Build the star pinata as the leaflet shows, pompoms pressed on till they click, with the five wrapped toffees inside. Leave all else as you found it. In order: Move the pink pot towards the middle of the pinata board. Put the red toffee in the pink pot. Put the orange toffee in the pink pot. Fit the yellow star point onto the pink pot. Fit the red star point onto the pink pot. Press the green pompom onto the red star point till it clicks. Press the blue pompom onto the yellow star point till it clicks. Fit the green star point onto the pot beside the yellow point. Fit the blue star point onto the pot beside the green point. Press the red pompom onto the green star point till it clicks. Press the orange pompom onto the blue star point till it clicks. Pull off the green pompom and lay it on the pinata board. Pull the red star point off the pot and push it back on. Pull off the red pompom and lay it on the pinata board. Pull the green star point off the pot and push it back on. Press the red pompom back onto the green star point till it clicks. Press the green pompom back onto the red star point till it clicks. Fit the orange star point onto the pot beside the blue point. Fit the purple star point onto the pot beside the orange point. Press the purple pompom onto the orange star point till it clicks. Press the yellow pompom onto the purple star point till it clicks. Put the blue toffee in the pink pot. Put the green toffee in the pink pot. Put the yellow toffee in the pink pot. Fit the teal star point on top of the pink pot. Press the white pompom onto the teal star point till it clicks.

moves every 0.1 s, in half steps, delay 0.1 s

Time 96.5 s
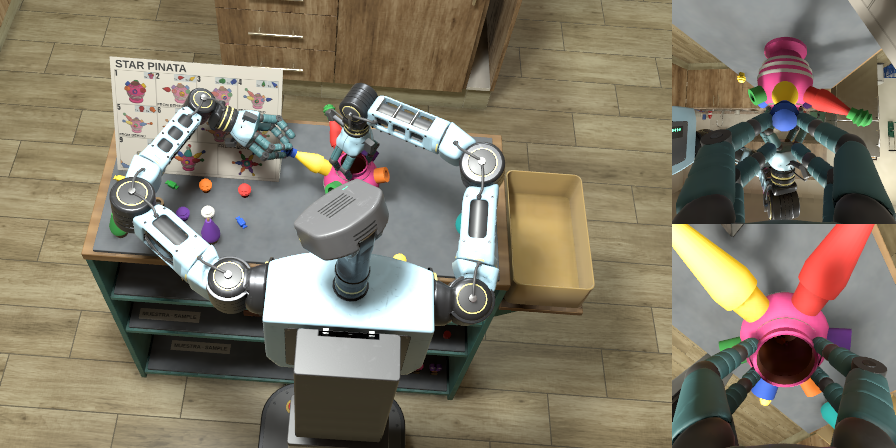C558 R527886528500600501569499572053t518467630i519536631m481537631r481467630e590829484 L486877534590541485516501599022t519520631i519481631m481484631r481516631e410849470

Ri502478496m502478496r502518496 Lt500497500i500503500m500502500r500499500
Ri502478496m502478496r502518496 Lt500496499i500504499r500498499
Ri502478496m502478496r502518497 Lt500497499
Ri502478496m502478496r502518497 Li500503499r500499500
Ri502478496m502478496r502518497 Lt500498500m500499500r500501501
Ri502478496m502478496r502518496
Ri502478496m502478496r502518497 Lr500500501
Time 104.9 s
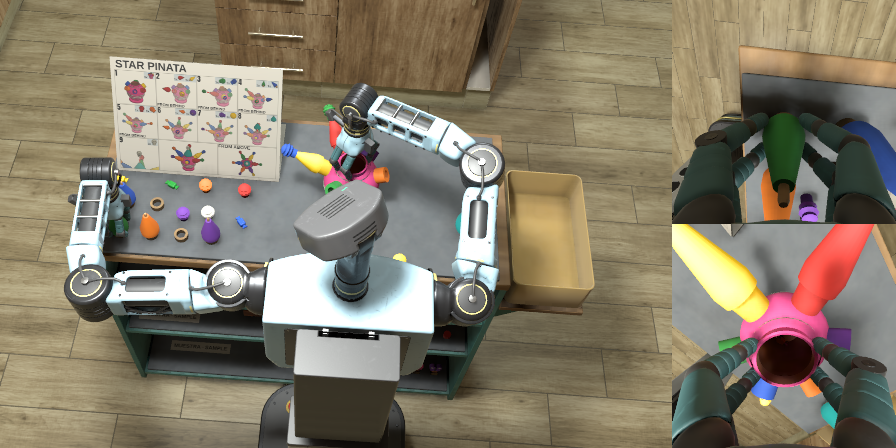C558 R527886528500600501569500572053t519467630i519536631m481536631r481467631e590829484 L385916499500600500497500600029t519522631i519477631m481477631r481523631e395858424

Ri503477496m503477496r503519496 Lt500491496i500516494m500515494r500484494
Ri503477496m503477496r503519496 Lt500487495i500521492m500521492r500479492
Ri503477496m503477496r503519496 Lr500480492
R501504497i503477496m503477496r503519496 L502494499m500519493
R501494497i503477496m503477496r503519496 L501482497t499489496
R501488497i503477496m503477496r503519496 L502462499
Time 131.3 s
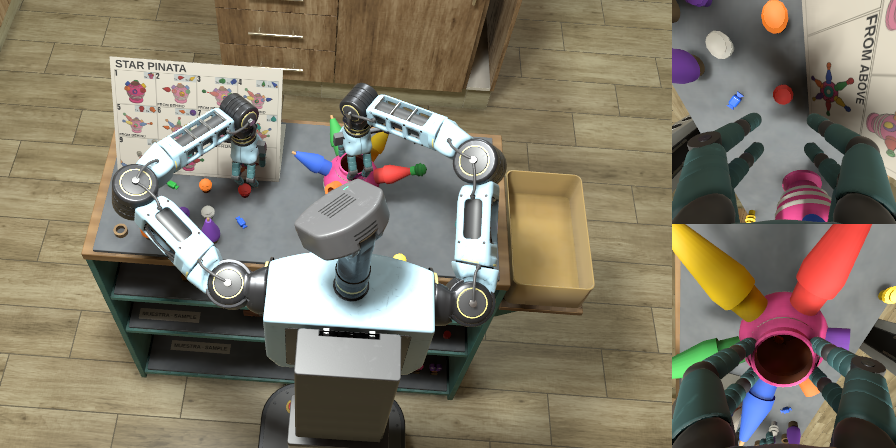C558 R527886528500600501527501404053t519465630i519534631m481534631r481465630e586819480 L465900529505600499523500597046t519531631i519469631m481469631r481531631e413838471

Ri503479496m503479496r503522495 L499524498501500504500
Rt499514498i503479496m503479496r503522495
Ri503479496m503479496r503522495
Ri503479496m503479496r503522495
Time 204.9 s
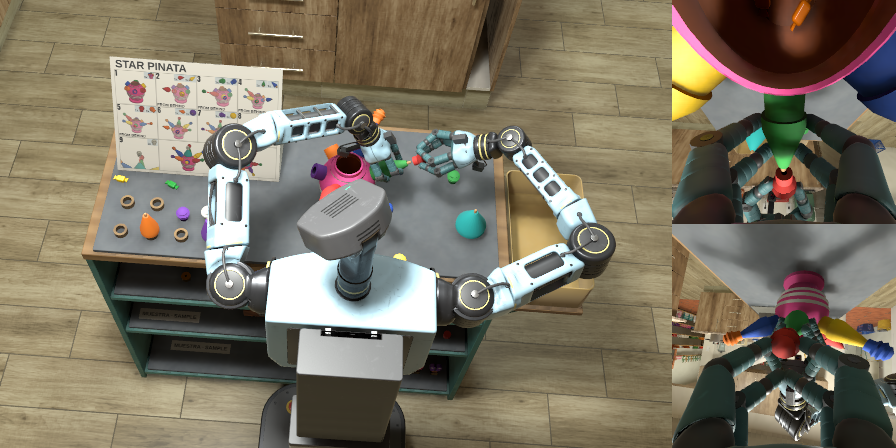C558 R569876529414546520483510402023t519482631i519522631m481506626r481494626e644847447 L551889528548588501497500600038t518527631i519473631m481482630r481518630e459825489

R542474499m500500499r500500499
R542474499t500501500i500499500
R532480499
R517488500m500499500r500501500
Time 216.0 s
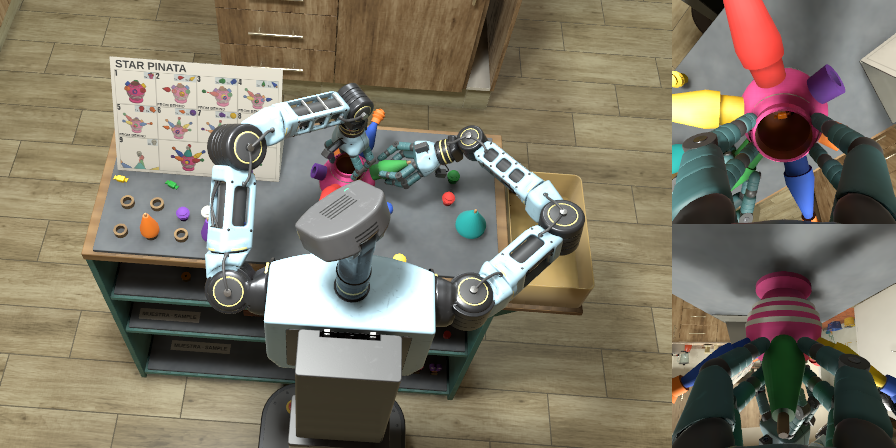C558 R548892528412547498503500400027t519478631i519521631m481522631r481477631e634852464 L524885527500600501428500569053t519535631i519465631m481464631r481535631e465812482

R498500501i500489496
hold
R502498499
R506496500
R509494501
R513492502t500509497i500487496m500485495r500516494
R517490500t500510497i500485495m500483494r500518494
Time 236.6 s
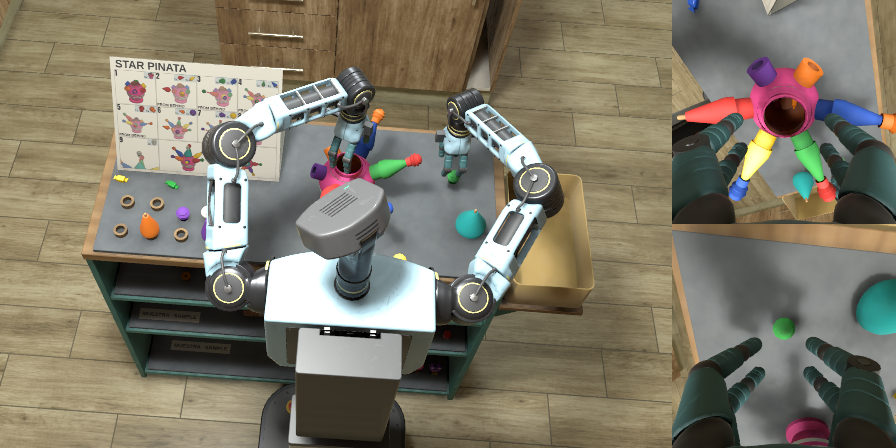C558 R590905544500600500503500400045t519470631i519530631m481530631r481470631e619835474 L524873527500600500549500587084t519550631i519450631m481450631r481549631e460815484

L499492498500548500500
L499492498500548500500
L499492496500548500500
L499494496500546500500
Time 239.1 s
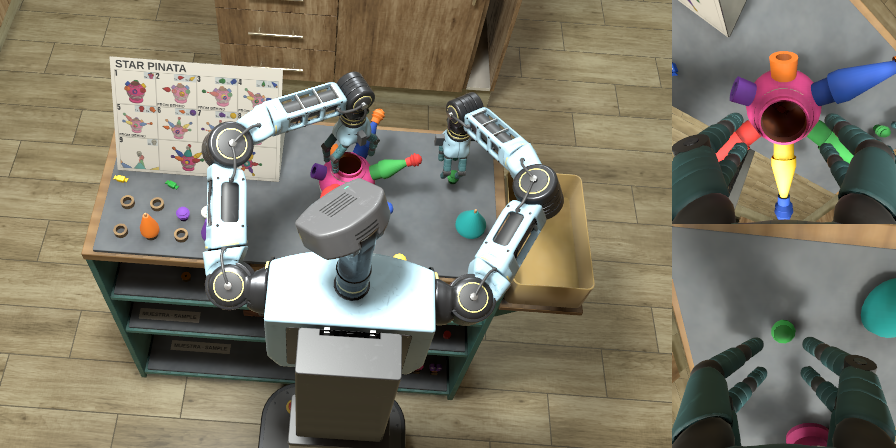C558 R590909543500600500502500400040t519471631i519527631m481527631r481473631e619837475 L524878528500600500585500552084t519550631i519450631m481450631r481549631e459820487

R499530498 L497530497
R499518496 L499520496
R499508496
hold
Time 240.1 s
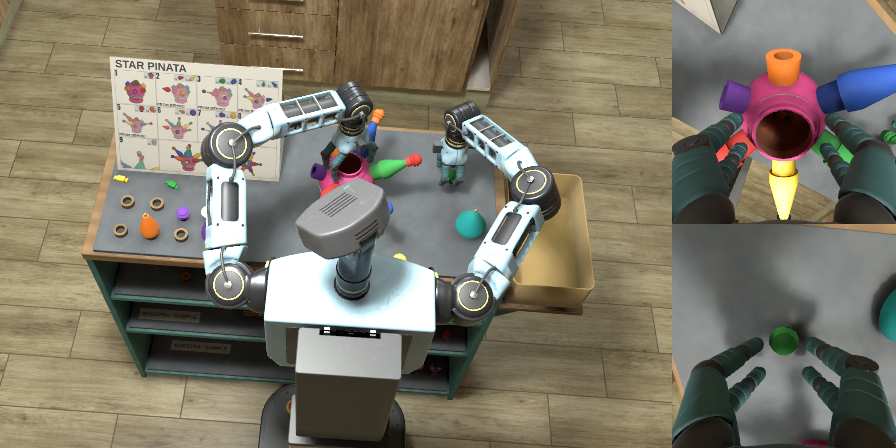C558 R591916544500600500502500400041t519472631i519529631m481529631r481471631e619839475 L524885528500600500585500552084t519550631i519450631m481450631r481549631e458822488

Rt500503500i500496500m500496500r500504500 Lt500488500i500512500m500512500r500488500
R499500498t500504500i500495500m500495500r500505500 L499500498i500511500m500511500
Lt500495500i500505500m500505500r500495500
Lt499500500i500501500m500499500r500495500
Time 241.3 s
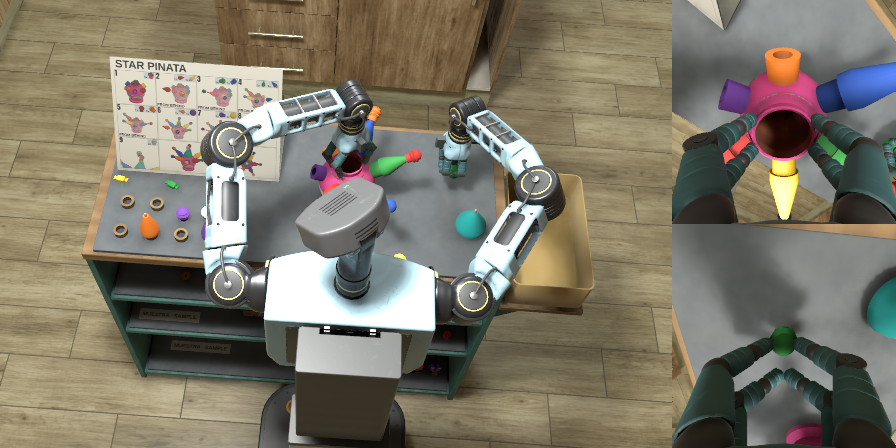C558 R590909543494600500502500400019t519482630i519517630m481508627r481492627e621837474 L524884528501600500581500559054t519535631i519465631m481464631r481535631e459821487

R499430479498500548500t500502500i500497499m500506502r500494502 L499494498500418500500
R499432479499500549500t500501500i500498500m500506502r500494502 L499494498500410500500
R498432477499500549500i500499500 L499496498500406500500
R496432476499498549500t500500499m500504501r500496501 L497494497500406500500
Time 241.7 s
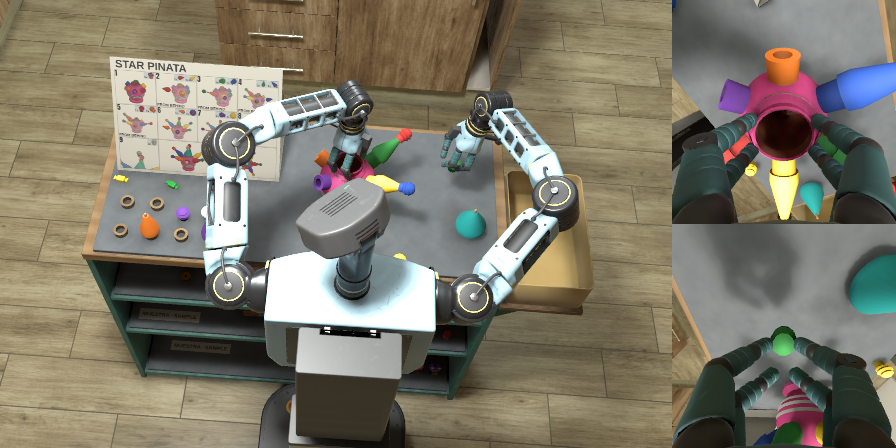C558 R590897540469595500502500400020t519482631i519518631m481514630r481486630e628837468 L524884528500600500546500589054t519535631i519465631m481464631r481535631e460819487

R492434473499498549500t500499500i500499500 L497494497500404500500e513480489
R492434473497498550500i500500499r500497501 L497494497500404500500
R492436473497500550500t500502500i500498499m500499500r500501500 L497494497500404500500
R490436474497500550500t500504499i500495498m500496499r500504499 L499494496500406500500
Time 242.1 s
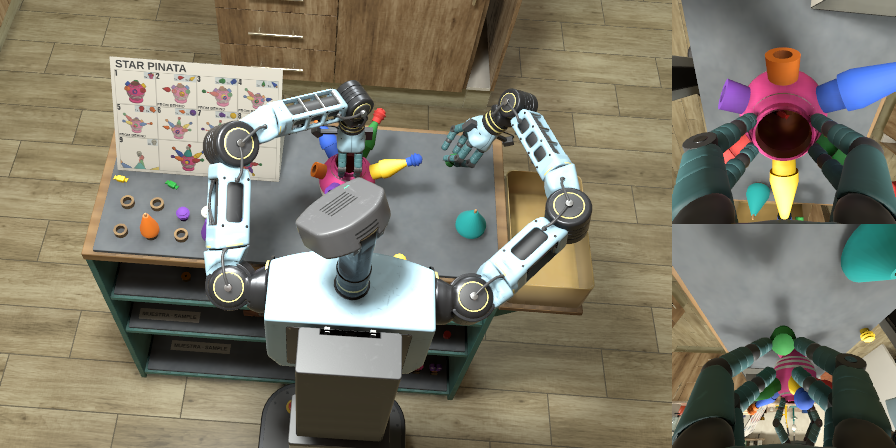C558 R588886536444583499503500400021t519481631i519518631m481516630r481483630e634839462 L524884528500600500492500600054t519535631i519465631m481464631r481535631e461816485

R488438472499500551500i500494499 L499494496500406500500
R485440471499500549500m500496499r500504499 L497494497500406500500
R482444473500500547500i500495499m500499500r500501500 L497494497500408500500
R475452473498500541500t500502500i500497499m500501500r500499500 L497494497502414499500
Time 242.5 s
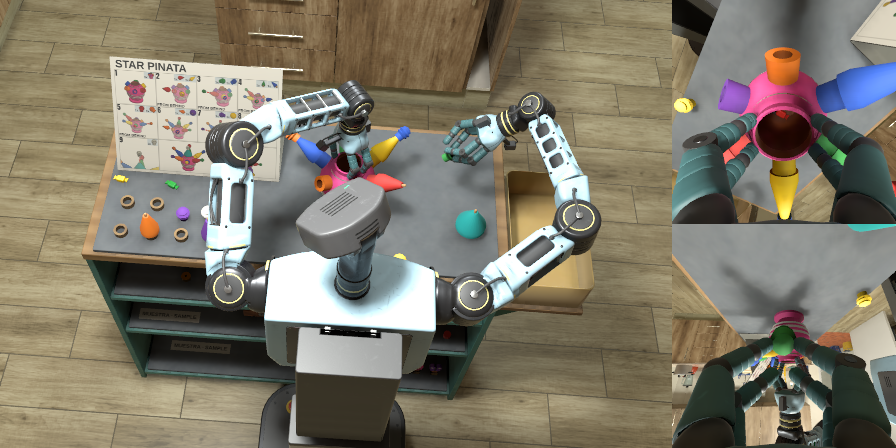C558 R586875532423563498502500400019t519482631i519517631m481513629r481487630e638842457 L524884528500600500442500582054t519535631i519465631m481464631r481535631e463813483

R464466477499498532500t500501500i500498499m500502501r500498501 L497496497502428499500
R457480482498498524500i500499500m500503501r500497501 L497496497502446499500
R457494488t500501500m500503501 L497500497499468498500
R465504491i500499500r500498501 L497506497
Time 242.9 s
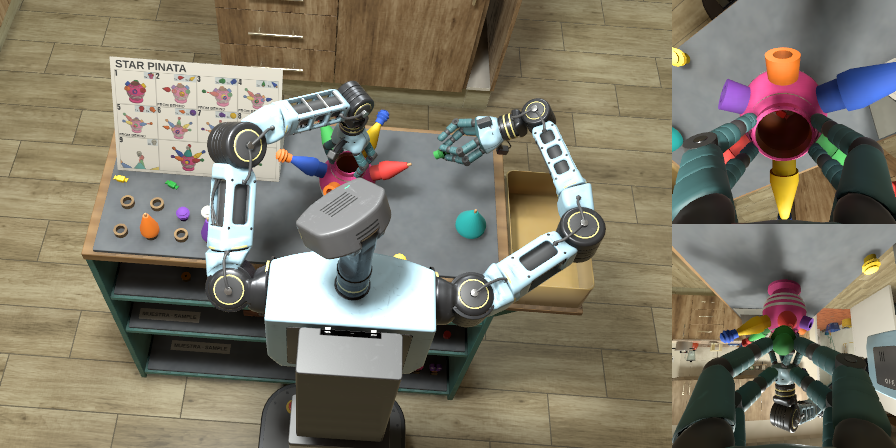C558 R580870529412548497503500400020t519482631i519518631m481514630r481485630e640845454 L524884528500600501415500552054t519535631i519465631m481464631r481535631e465811481

R476506494 L499510496e509502501
Rt500501500i500499500r500498500 L497510497
Rt500500499m500501500 L497514499
Rt500500499 L497516499500500500500
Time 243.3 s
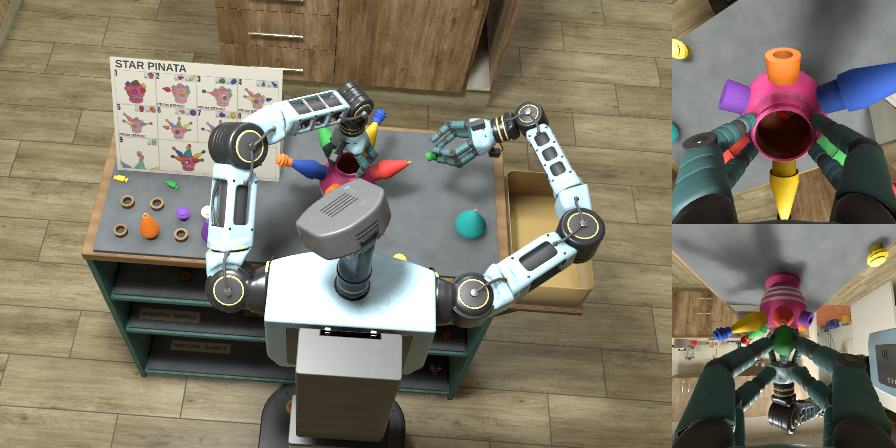C558 R577871528412547497503500400020t519481631i519518631m481516631r481483631e640846455 L524885527501600500413501549054t519535631i519465631m481464631r481535631e465811481

Rm500501500
Rt500501500i500498499r500501500
Rt500503500i500495498m500496499r500504499
Rt500504499i500493497m500494498r500506498
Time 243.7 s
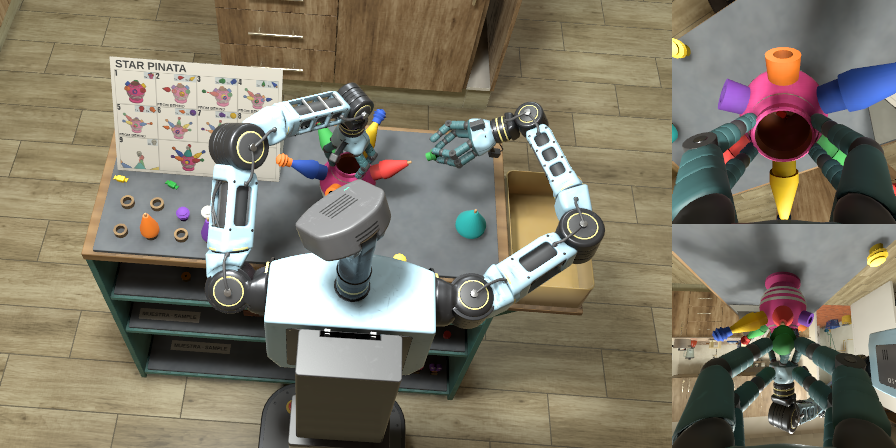C558 R577871528412547497503500400021t519481630i519518631m481517631r481483631e640846455 L524885527501600501413500549053t519535631i519465631m481464631r481535631e466811481

Rt500504499i500494498m500495499 L496516499
Ri500496499m500498500r500502500
Rt500502500i500497500m500502501r500498501
Rt500501500i500498500m500503501r500497501
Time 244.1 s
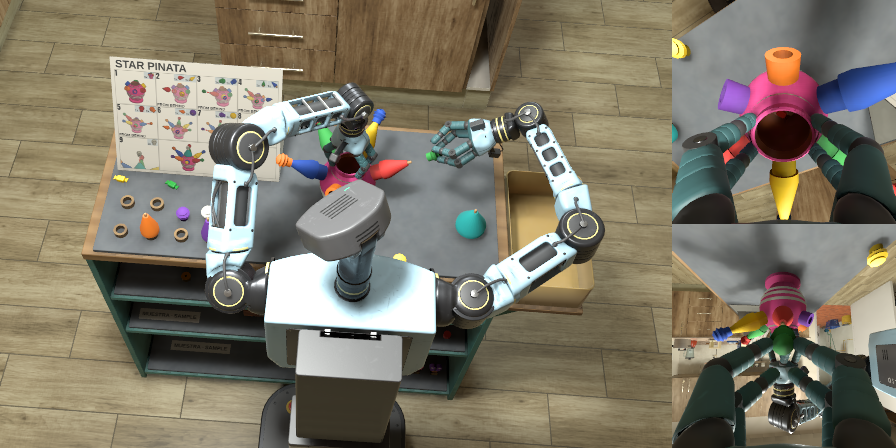C558 R577871528412547497503500400019t519482631i519517631m481512630r481487629e640846455 L524885527501600501413500549053t519534631i519465631m481464631r481535631e466811481

R497500503i500498500m500503501r500497501
Rr500497501
R497500503i500499499m500502500
Rt500501500m500502500
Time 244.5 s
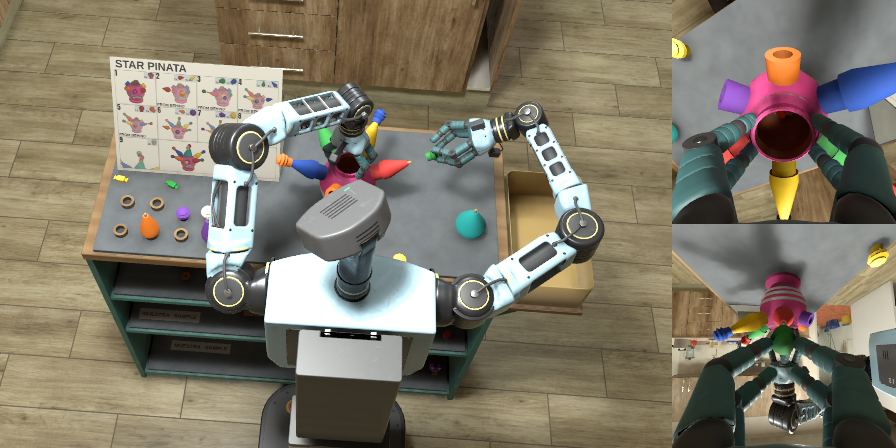C558 R577871529412547497503500400020t519482631i519518631m481515631r481484630e640846455 L524885527501600501413501549053t519534631i519465631m481464631r481535631e466811481

Rt500500501
Ri500499500r500499500
hold
R494502500501502502500t500501499
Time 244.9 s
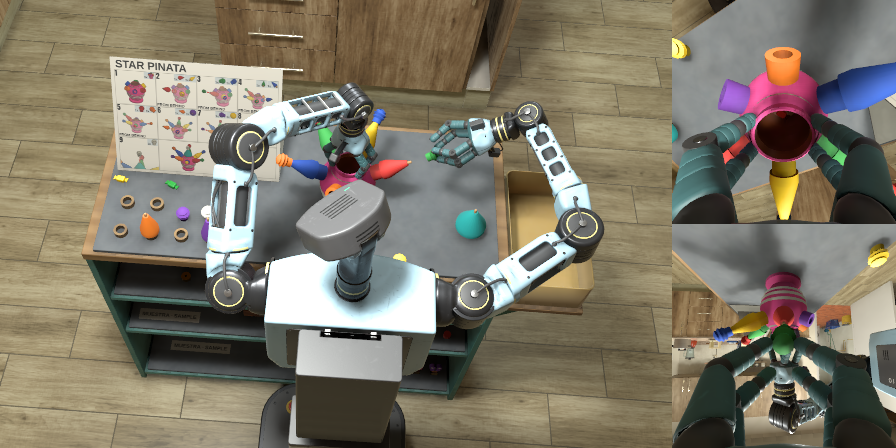C558 R577871529412547497503500400021t519481632i519518631m481516631r481483631e639846455 L524885527501600501413501549053t519534631i519465631m481464631r481534631e466811481

R487504500501502504500
R478510499500502506500
R470516498500502511500i500499500m500501500
R467520497500502511500
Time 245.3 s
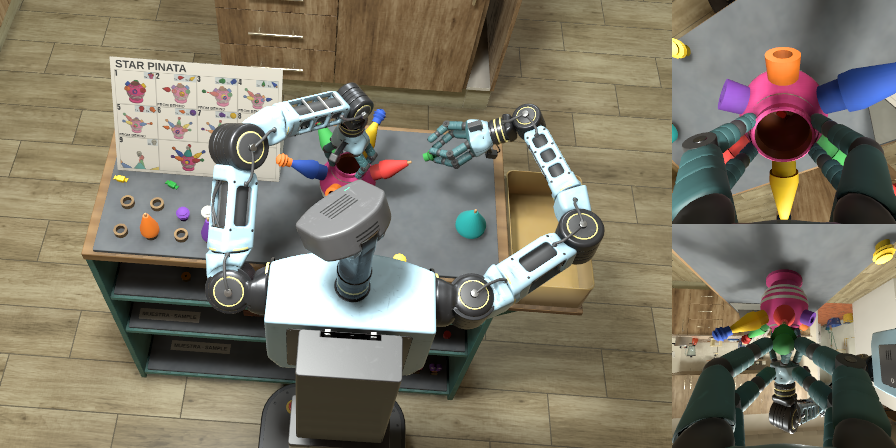C558 R575872529411545498502500400021t519481631i519518631m481517631r481483631e640847455 L524885527501600501413501549053t519534631i519465631m481464631r481534631e466811481

R468518499501502508500e499504503
R474514499
R479510501
R485508499
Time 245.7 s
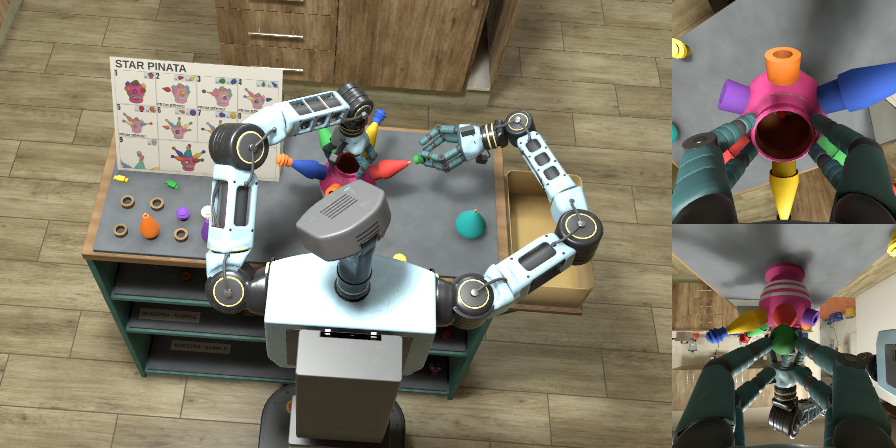C558 R570875529409541499502501400022t519481631i519519632m481517631r481483631e640848455 L524885527501600501413501549053t519534631i519465631m481464631r481534631e466811481

R487506500m500499500
R487504500i500497499
R487504500r500501500
R489504500
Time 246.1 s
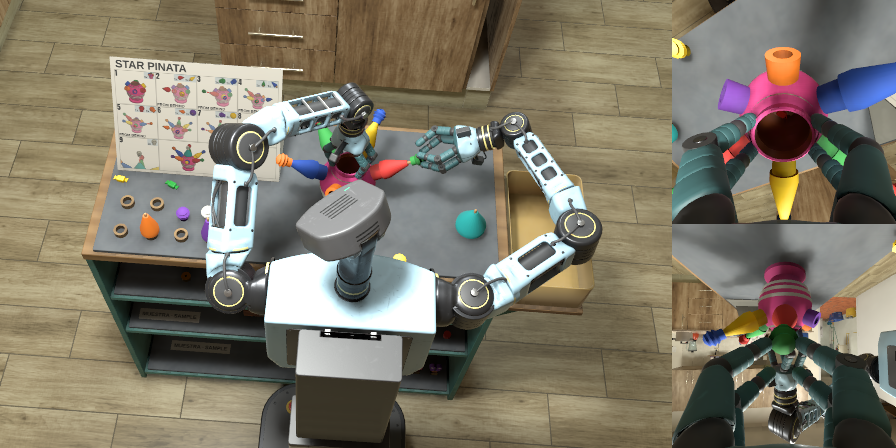C558 R568876529409541499501501400022t519481631i519519632m481517631r481483631e639848456 L524885527501600501413501549053t519534631i519465631m481464631r481534631e466811481

Rm500499500
Rt500502500i500497499
Ri500496499m500499500
hold
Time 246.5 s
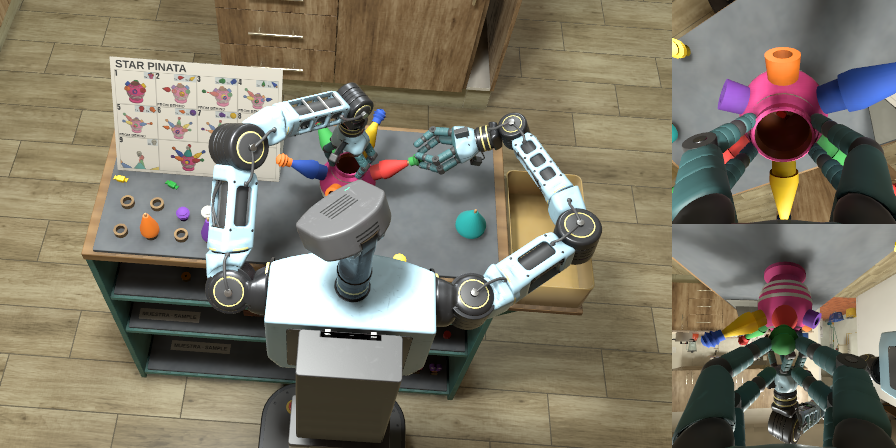C558 R567876528409541499501501400023t519480631i519519631m481516631r481484631e639848456 L524885528501600501413501549053t519534631i519465631m481464631r481534631e465811481

Ri500497499
Rm500501500
Rr500499500
Ri500498499
R494502500
R491502499t500501499
R487504500
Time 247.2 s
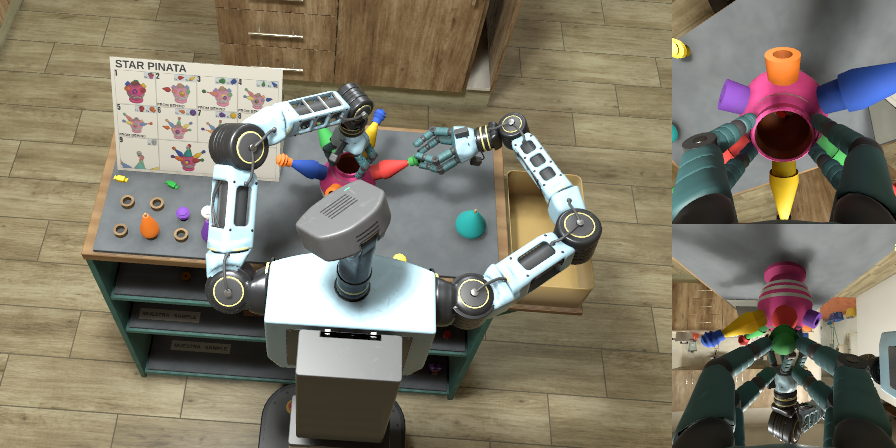C558 R567876528409541499501501400023t519480632i519520631m481517631r481483631e639848456 L524885528501600501413501549053t519534631i519465631m481464631r481534631e466811481

R487504500
R487506500t500503500i500495499m500498500r500502500
R487504498t500505499i500493498m500496499r500505499
R487504498t500506499i500491498m500494498r500506498
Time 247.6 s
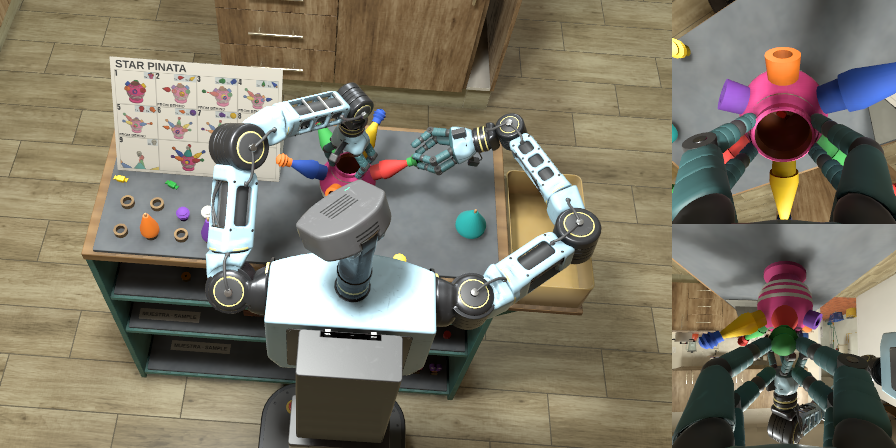C558 R566877528409541499501501400022t519480631i519519631m481516631r481483631e639848456 L524885527501600501413500549053t519534631i519465631m481464631r481534631e466811481

Rt500505499i500493499m500496499r500504499
Rt500503499i500495499m500499500r500500499
Rm500502501r500498501
Rt500502500i500497500m500503501r500497501
Rm500503501r500497501
hold
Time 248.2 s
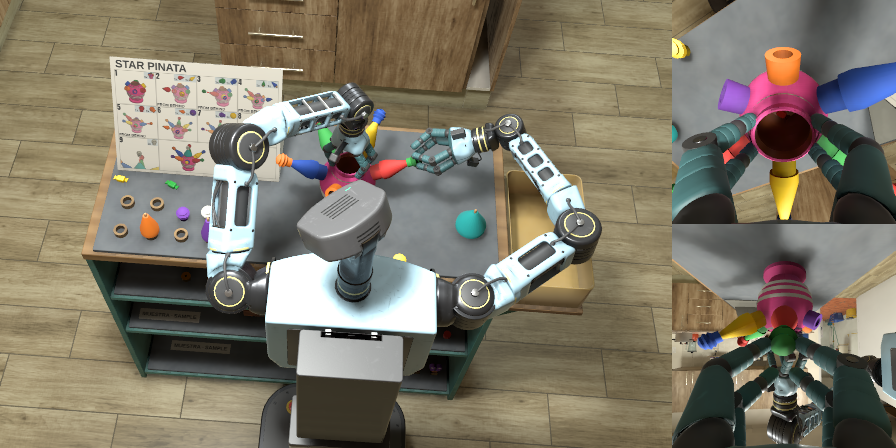C558 R566877528409541499501501400022t519480631i519519631m481514630r481485630e639848456 L524885527501600501413500549053t519535631i519465631m481464631r481535631e465811481

Rm500502500
Ri500498499m500502500r500498500
R492502501t500502500i500498500
R494502502
R496500501i500497500m500499500r500501500
Rt500502499i500496499
hold
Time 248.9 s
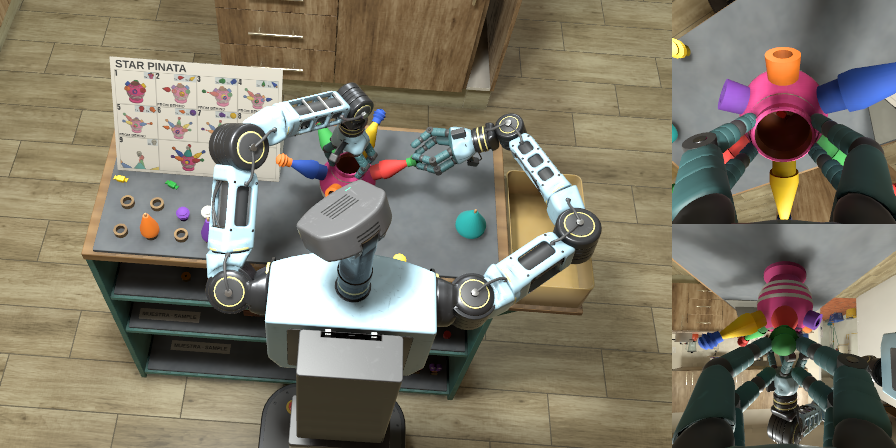C558 R566877528409541499501501400023t519480631i519519631m481516630r481483630e639848457 L524885527501600501413500549053t519534631i519465631m481464631r481534631e465811481

Ri500497499
hold
R496500501t500503500i500496500
hold
Rt500502500i500497500 L497514499t500491499i500515498m500516498r500485498
Rt500500499i500499499 L497512499t500497500i500505500m500505500r500495500
R497500499t500499499i500501499m500501500r500499500 L497508499t500501500i500499500m500499500r500501500
Rt500496500i500503500m500504500r500496500 Lt500503500i500497500m500497500r500503500
Rt500494500i500505500m500506500r500494500 Lt500505500i500495500m500495500r500505500
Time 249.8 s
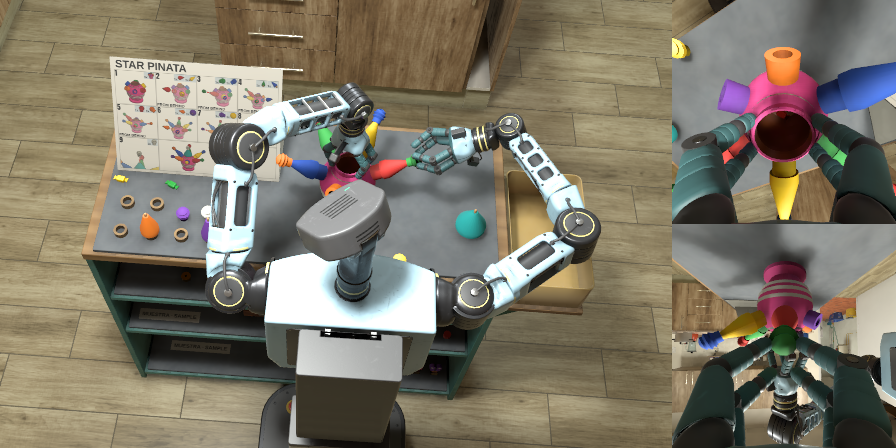C558 R566877529409541499502501400024t519480631i519520631m481515630r481484630e639848456 L524885528501600500413500549056t519535631i519463631m481463631r481535631e466811481

R497498499t500483500i500518500m500519500r500482500 Lt500511500i500491500m500491500r500511500
R499498498t500474500i500533499m500529501r500471501 Lt500508500i500491500r500508500
R508494497t500477500i500528499m500528500r500473500 Li500495500m500496500
R520488497i500516500m500519500r500481500 L499498496i500499500
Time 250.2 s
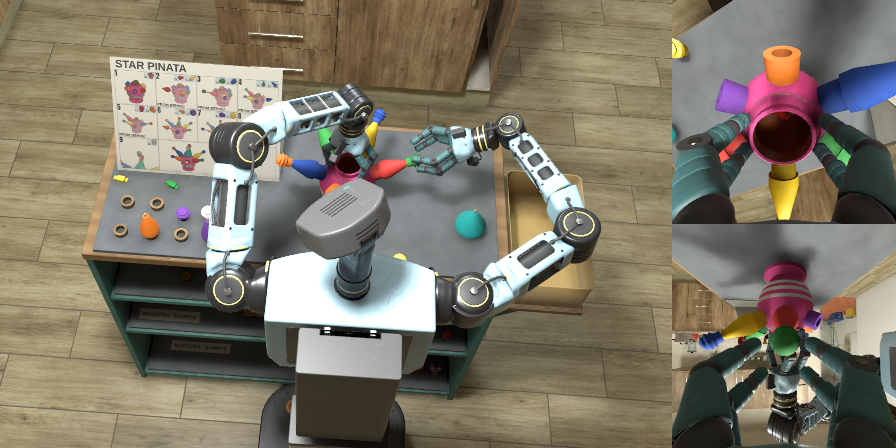C558 R566877529409541499501501400054t519464631i519535631m481531631r481469631e639848456 L524886528501600500413501549072t519544631i519456631m481455631r481543631e466811481

R531482497500498500500i500504500 L499488496
R533476498501496497500 L497476497
R515474499502492493500 L492454496
R491474499502488487500 L483440494500502500500
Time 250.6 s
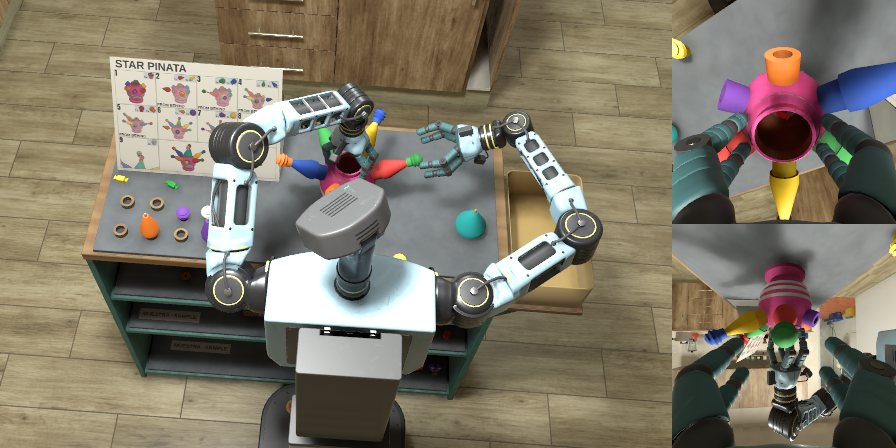C558 R571875529409541498502501400084t519450631i519550631m481549631r481451631e640848455 L524885528501600500413501549075t519545631i519454631m481454631r481545631e465811481

R468478499501480478500 L457434488500506500500
R455480499502474471500 L427438482500512500500
R448482498505470466500 L399446475500520500500
R444484497508468463500 L379452472500526500500
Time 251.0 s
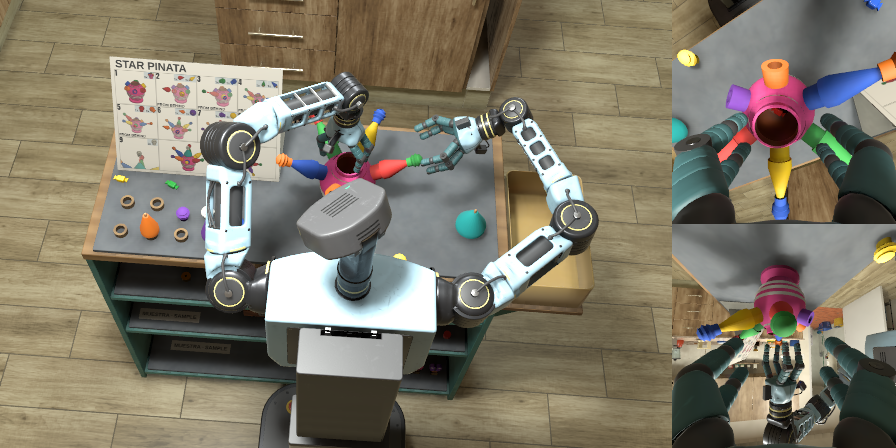C558 R568871529414550490512501401084t519450631i519550631m481549631r481451631e636844460 L519875526501600500414501551075t519545631i519454631m481454631r481545631e460807478

R444486497510468462500 L369460467500532500500e378502463
R444486497510468462500 L364466464501534502500e376516462
R444486497512466464500 L364472464499536503500
R442488498513466465500 L362478465499536503500e381542458
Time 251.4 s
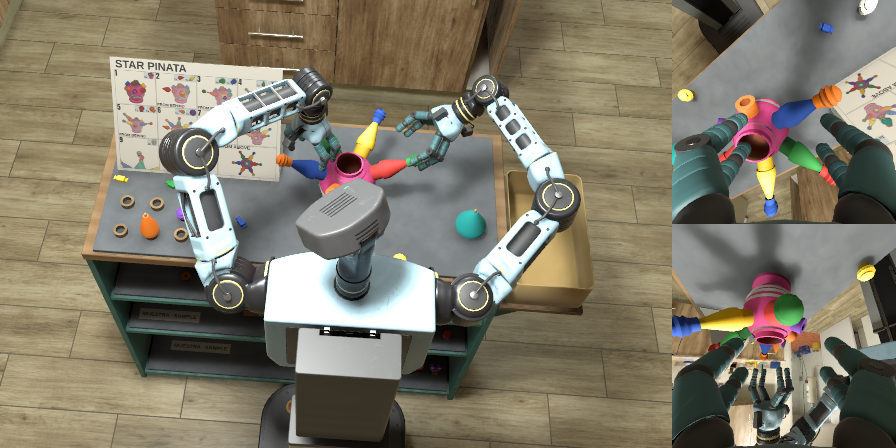C558 R560869529429567478530501405084t519450631i519550631m481549631r481451631e627838469 L499867522502600501424501565075t519545631i519454631m481454631r481545631e440805471

R444490497516466467500 L362486465499536503500e386552454
R444490497518466468500 L362492465499534503500
R445490495520466467500e422460526 L361500463499534503500e398572448
R445490495521468469500e422460524 L361508463499534503500
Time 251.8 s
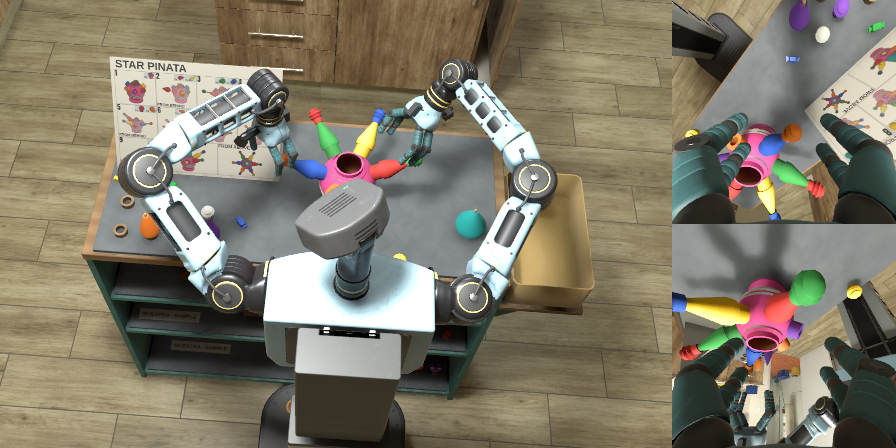C558 R551868529449581472548500413084t519450631i519550631m481549631r481451631e614832476 L477865517501600501438500579075t519545631i519454631m481454631r481545631e420813463

R445492495523468468500 L361516463499536503500
R445494496523468470500 L362524465499536503500
R445496496526466471500 L364530466499536503500
R447496496526466473500 L369538467499536503500
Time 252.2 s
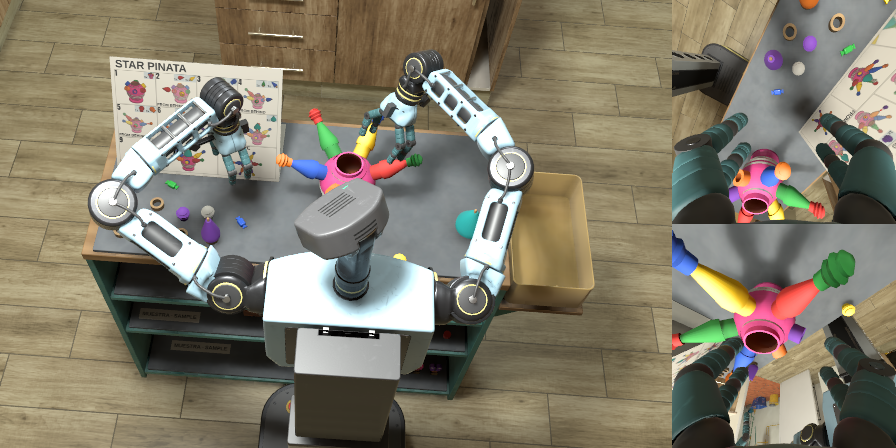C558 R542867528470592475564500423084t519450631i519550631m481549631r481451631e602825479 L454866511502600501455500589075t519545631i519454631m481454631r481545631e405826452

R447498494527466475500 L371544466499536503500
R449500493528466477500 L373550465499534503500
R450504492529468479500 L373554465499534503500
R453510494527470482500 L375558467499534503500
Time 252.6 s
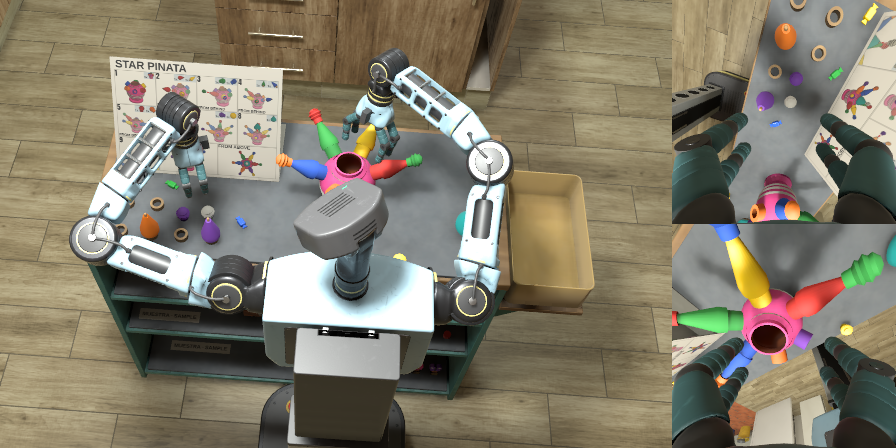C558 R533866528488598485578500437084t519450631i519550631m481549631r481451631e591821480 L432873506502600500474500597075t519545631i519454631m481454631r481545631e397842442

R457520494525476487500 L380564467499532504500
R466530495518482491500 L389568470499528504500e496566442
R480534497511490496500 L409570473499520504500e499546451
R490532497 L433568480499512503500e501530461
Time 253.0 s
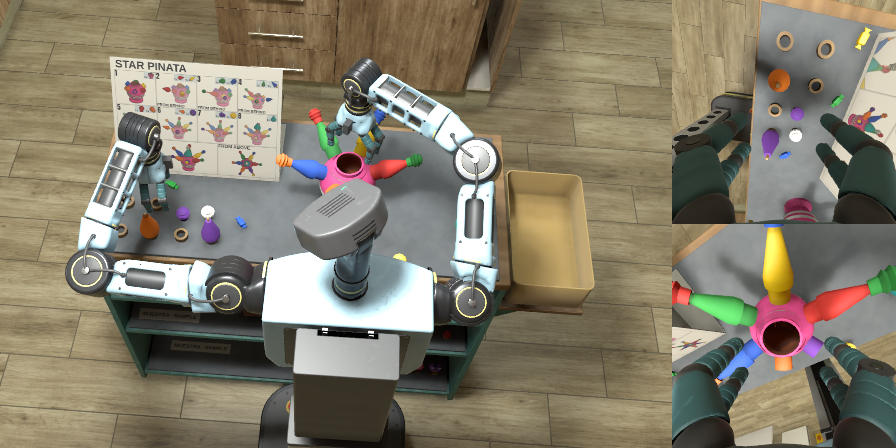C558 R526869528499600498587500450084t519450631i519550631m481549631r481451631e585819480 L412883501502600500492500600075t519545631i519454631m481454631r481545631e395856432

R499522498502498499500 L459558487e501516472
L480544492e501508478
L494526496
hold
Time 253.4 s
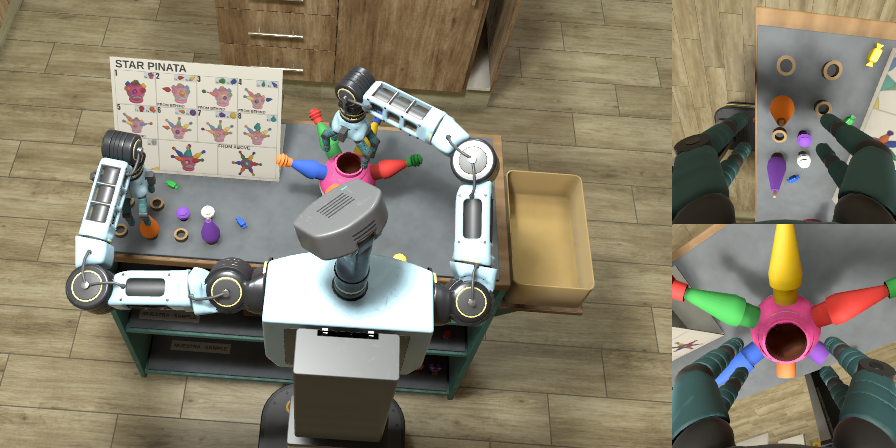C558 R524874528500600500588500452084t519450631i519550631m481549631r481451631e585820480 L403893499501600500498500600075t519545631i519454631m481454631r481545631e395861426

hold
hold
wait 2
R503500497
R507500495 L506496498
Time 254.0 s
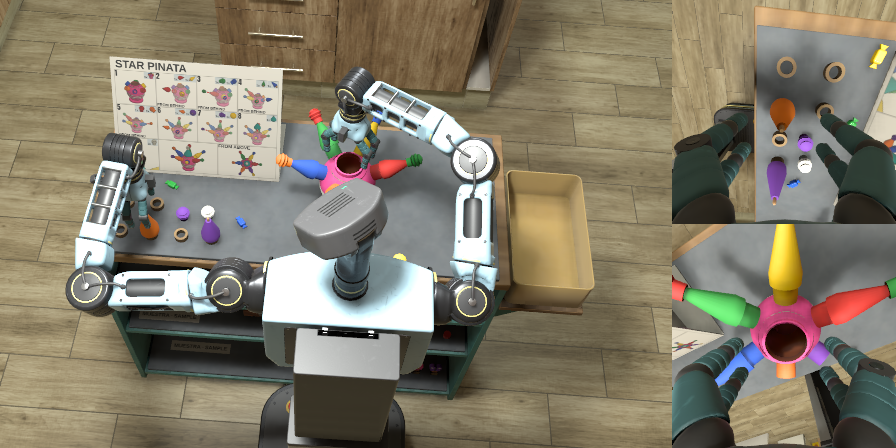C558 R524874528500600500588500452084t519450631i519550631m481549631r481451631e585820480 L402895499501600500498500600075t519545631i519454631m481454631r481545631e395861426

hold
R507498495
hold
hold
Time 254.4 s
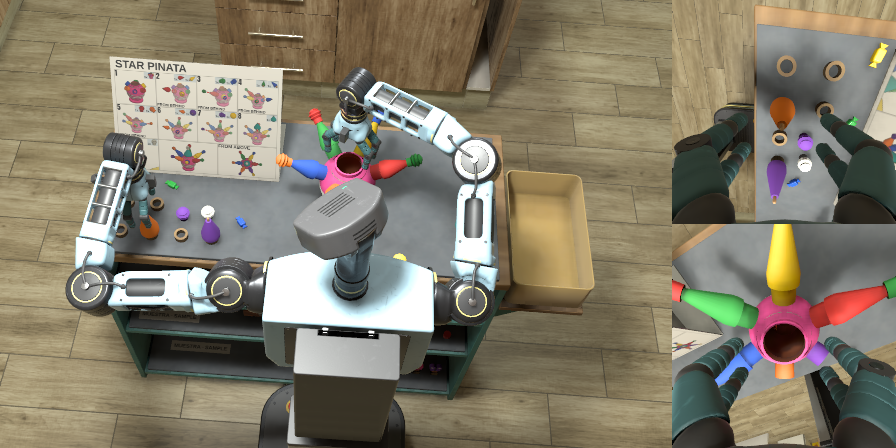C558 R525874528500600500588500452084t519450631i519550631m481549631r481451631e586820480 L403895499501600500498500600075t519545631i519454631m481454631r481545631e395860426

hold
R501508497 Lt500492500i500507500m500507500r500492500
R501518496 L503496497t500487500i500512500m500512500r500488500
R501534496 Li500512500m500512500
R501544496 L503498497t500495500i500505500m500505500r500495500
R501546497 L503510497t500498500i500504500m500504500r500496500
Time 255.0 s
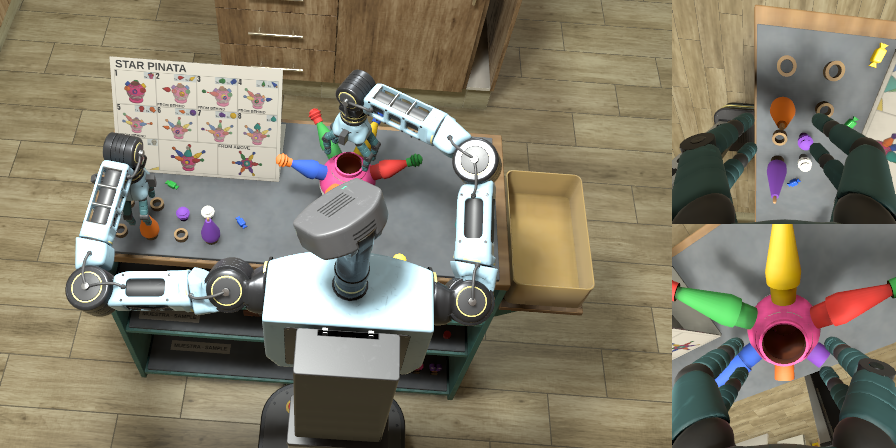C558 R525876527500600500588500452084t519450631i519550631m481549631r481451631e586821481 L403895499501600500498500600055t519535631i519463631m481463631r481536631e395860426

R503540497 L504524494501500502500t500496500i500505500m500505500r500495500
R503528497 L504548494t500499500i500502500m500503500r500498500
R503518497 L504568494t500496500i500506499m500506499r500495499
R501510497 L505578496t500501500i500499500m500500499r500501500
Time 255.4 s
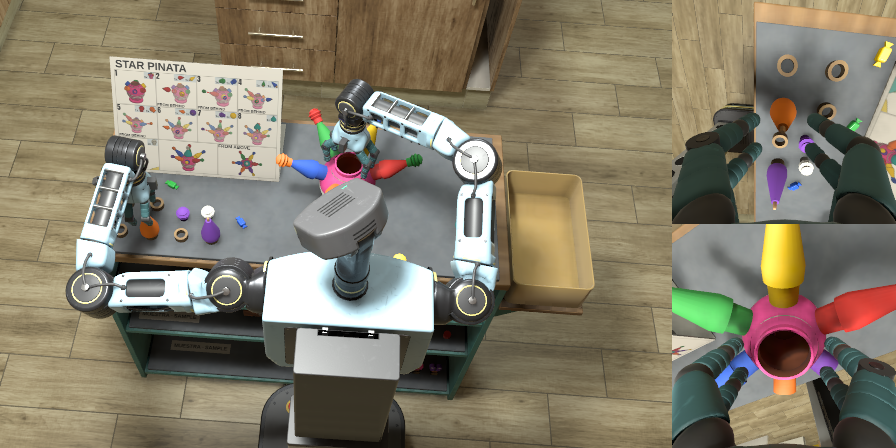C558 R525883527500600500588500452084t519450631i519550631m481549631r481451631e587823482 L403898499500600500498500600047t519531631i519468631m481468631r481532631e395861425

L503576497i500499500m500499500
L503566497
L501552497503500501500i500499500
L501538497
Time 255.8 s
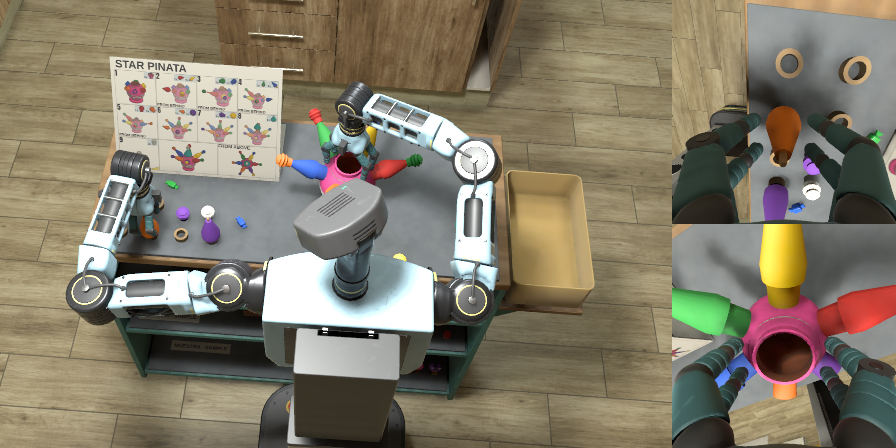C558 R525885527500600500588500452084t519450631i519550631m481549631r481451631e587824482 L403910498500600499498501600047t519532631i519468631m481469631r481532631e395862423

L501522497
L501512497
hold
hold
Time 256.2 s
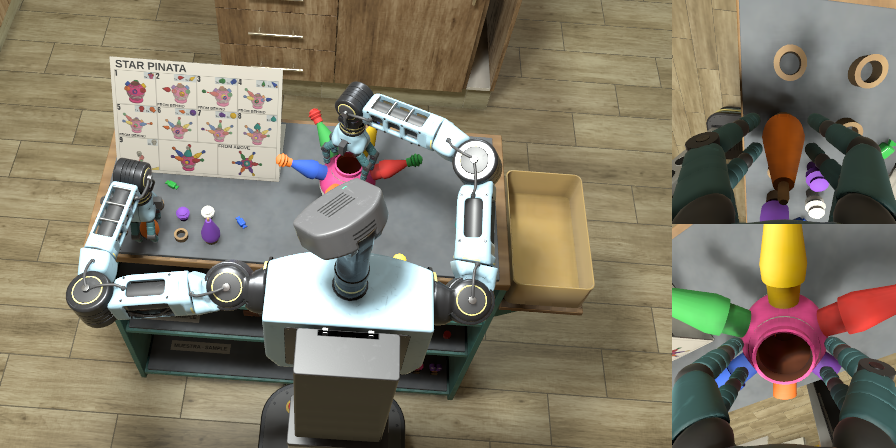C558 R525885527500600500588500452084t519450631i519550631m481549631r481451631e587824482 L403916498500600500498500600048t519532631i519468631m481468631r481532631e395862422

hold
Rt500506500i500494500m500494500r500506500 Lt500494500i500506500m500506500r500494500
R503500497t500512500i500488500m500488500r500512500 L503500497t500488500i500512500m500512500r500488500
Rt500512500i500488500r500512500 Li500512500m500512500r500488500
Rt500512500i500488500m500489500r500512500 Lt500489500i500512500m500512500r500488500
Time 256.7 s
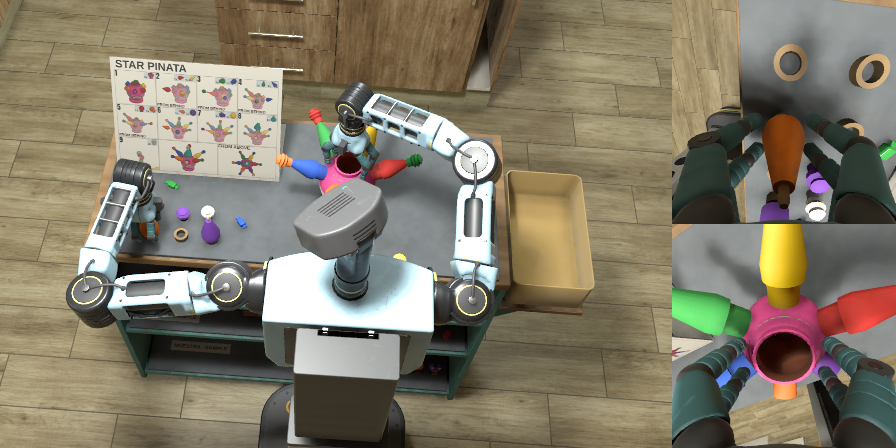C558 R525885527500600500588500452074t519455631i519546631m481545631r481455631e587824482 L403917498500600500498500600039t519527631i519472631m481472631r481528631e395862422

R502500499t500501500i500498500m500498500r500502500 L502498499t500498500i500504499m500504499r500496499
Rt500505499i500492499m500492499r500508499 Lt500495498i500510496m500511496r500489496
Rt500510499i500485498m500485498r500515498 Lt500490496i500518493m500518493r500482493
Rt500514498i500479497m500479497r500520497 Lt500489496i500518493m500519493r500481493
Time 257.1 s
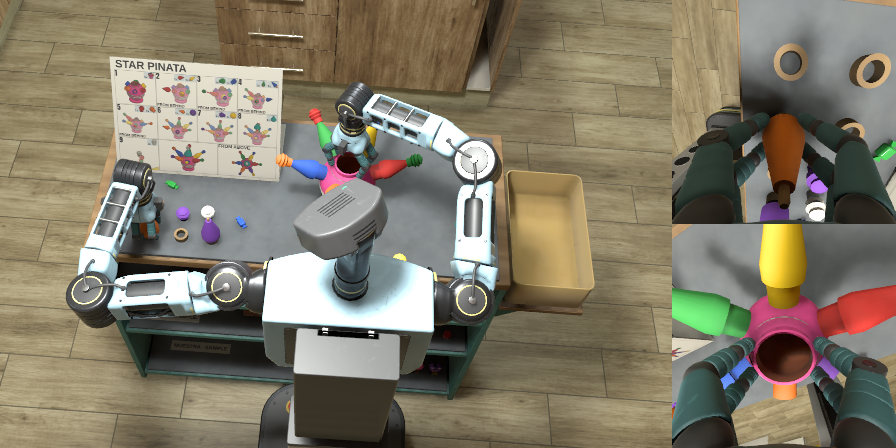C558 R525885527500600500588500452059t519463631i519538631m481537631r481463631e587824482 L403917498500600500498500600027t519522631i519478631m481477631r481523631e395862422

R503494497m500480497r500519497 L501488497
R503488497500502500500 L503474497
R503488497500512500500 L506454500
R501488497500526500500 L514438503501502497500
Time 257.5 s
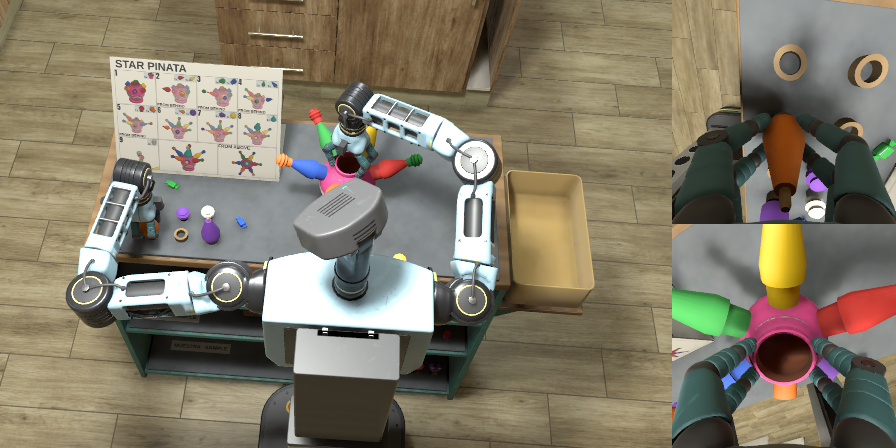C558 R525885527500600500588500452055t519465631i519536631m481535631r481465631e587824482 L403915498500600500498500600025t519520630i519479630m481479631r481522631e395862422

R501490497502546499500e489486493 L535430513500502489500
R501494497502564499500e488484491 L558430524501504478500
R503494497500580500500 L581436536499506468500
R503494497500588500500 L597444544500506460500
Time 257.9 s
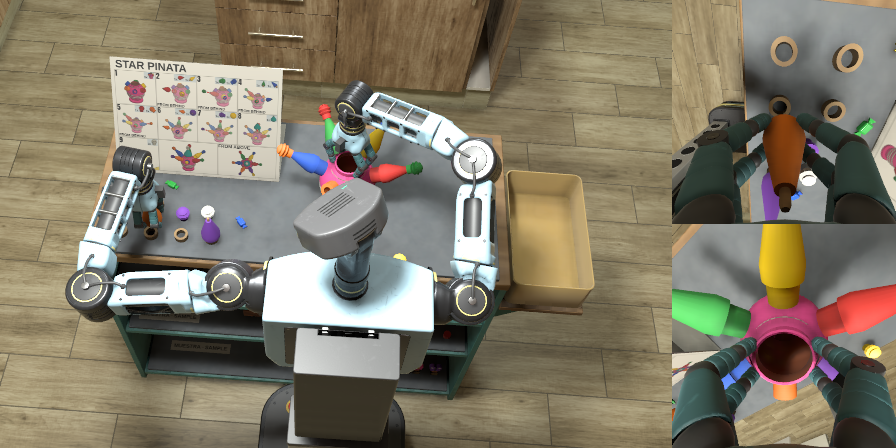C558 R525884527500600500575500434055t519465631i519536631m481535631r481465631e586822481 L408905500505600501499499600025t519520630i519479630m481479631r481522631e395860425

R503494497500592500500 L605450549498508454500
R501494497502592499500 L610454550499508451500
R503494497502590499500 L610458551499508449500
R501494496500584500500 L612462551499506449500
